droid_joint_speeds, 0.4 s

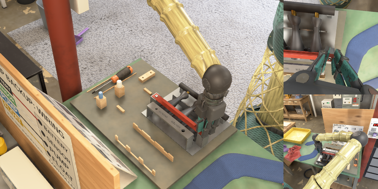R joints 113 46 58 116 98 70 -89, 669 -184 98, 0 -1 -100, 45 89 -1, 17. Torso joints 612. Camera 1481 71 1108, -59 -37 -72, -54 84 1

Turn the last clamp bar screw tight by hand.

[-0.03, 0.05, 0.04, 0.01, -0.03, 0.03, -1.84, 0.85, 0.000]
